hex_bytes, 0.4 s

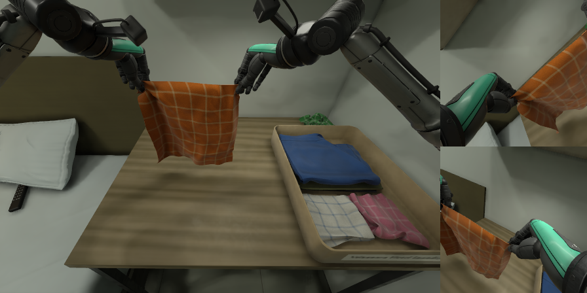R 49 168 425, -44 88 16, -16 -26 95, 0, tips 15 44 124, 22 51 126, 5 46 124, -13 47 122, -28 49 109. L -194 166 422, -4 96 27, -17 26 -95, 0, tips 11 -47 123, 21 -53 126, 2 -51 126, -13 -47 122, -28 -49 110. Base. Head 0 32. Camera 1283, 0 65 76, 100 0 0

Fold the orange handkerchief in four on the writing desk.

800800800800800800FFF800800800800800800800800800800800800800800800800800800800800800FFC800800800800800800800800800800800800800800800800800800800800
